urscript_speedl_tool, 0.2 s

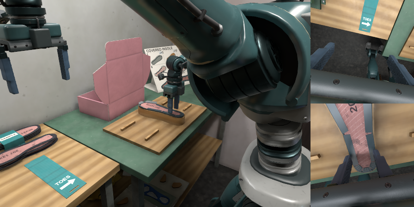R 88 403 860, 1 100 0, 57 0 82, 44. L -258 144 450, 0 100 0, 56 0 83, 110. Base. Camera 483, 0 40 91, 100 -1 0

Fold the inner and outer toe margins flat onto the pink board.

speedl(in_tool([0.132, 0.003, -0.007, 0.00, -0.01, 0.01]), a=5) # right
rq_move(59) # right
speedl(in_tool([0.000, 0.000, 0.000, 0.00, 0.00, 0.00]), a=5) # left
rq_move(0) # left
set_base([0.000, 0.000, 0.00])
